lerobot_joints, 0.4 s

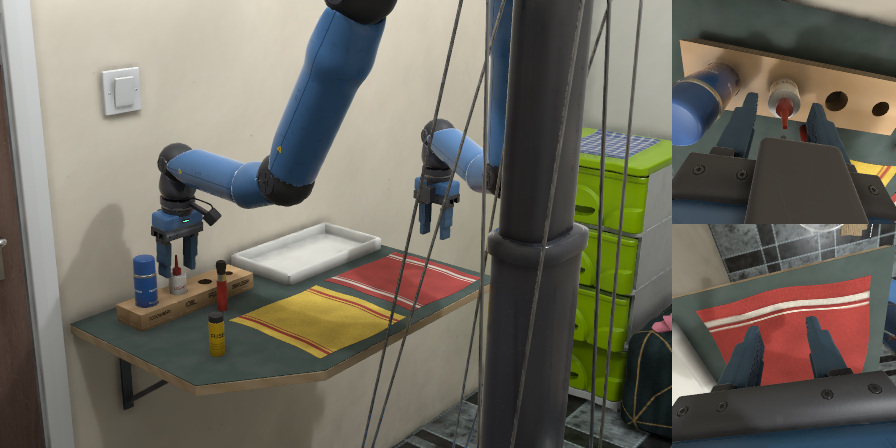R joints 30 -10 108 0 -98 -119, 335 -361 890, 0 0 -100, -100 2 0, 46. L joints -4 22 69 0 -86 5, 588 183 892, 9 0 -100, 1 -100 0, 54. Torso joints 805. Base. Camera -780 1238 1547, 63 -71 -31, -75 -66 0
{"right_j1.pos": 29.7, "right_j2.pos": -10.0, "right_j3.pos": 108.1, "right_j4.pos": 0.1, "right_j5.pos": -98.2, "right_j6.pos": -118.5, "right_grip.pos": 49, "left_j1.pos": -3.8, "left_j2.pos": 22.0, "left_j3.pos": 69.0, "left_j4.pos": -0.3, "left_j5.pos": -85.8, "left_j6.pos": 4.6, "left_grip.pos": 57, "t1.pos": 805.0, "forward.pos": 0.0, "left.pos": 0.0, "turn_left.pos": 0.0}

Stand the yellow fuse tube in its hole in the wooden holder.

{"right_j1.pos": 29.7, "right_j2.pos": -10.1, "right_j3.pos": 108.3, "right_j4.pos": 0.1, "right_j5.pos": -98.3, "right_j6.pos": -118.5, "right_grip.pos": 49, "left_j1.pos": -1.7, "left_j2.pos": 13.2, "left_j3.pos": 89.6, "left_j4.pos": -0.1, "left_j5.pos": -97.7, "left_j6.pos": 2.6, "left_grip.pos": 57, "t1.pos": 804.9, "forward.pos": -0.1, "left.pos": 0.1, "turn_left.pos": 0.0}
